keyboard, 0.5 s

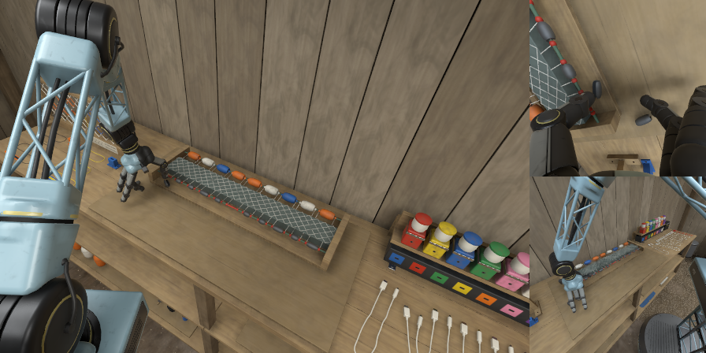R -400 803 877, 20 97 14, -81 24 -54, 79, tips 0 -52 176, 30 124 158, 0 50 178, -30 125 157. Base. Camera 878, 5 65 76, 100 -7 0

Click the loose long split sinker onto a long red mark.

> d1 f8 s1
